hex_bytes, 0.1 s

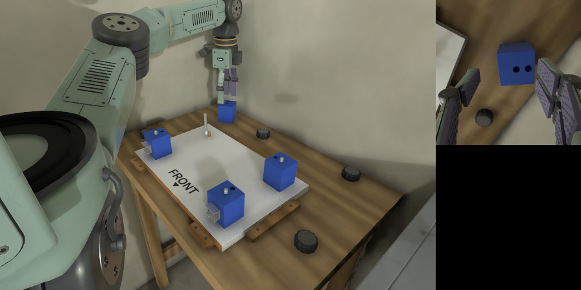R 20 315 789, 0 100 -1, 39 1 92, 68. Base. Camera 410, -1 54 84, 100 2 0

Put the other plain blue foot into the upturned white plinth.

7FA8148167F58007D26E2800800800
